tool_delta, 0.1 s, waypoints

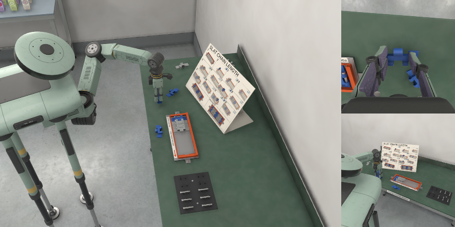R -81 1413 1466, 0 100 0, -21 0 98, 42. Base. Camera 2349, 0 73 68, 100 1 0

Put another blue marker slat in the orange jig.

R493473487500500484492 B500500500
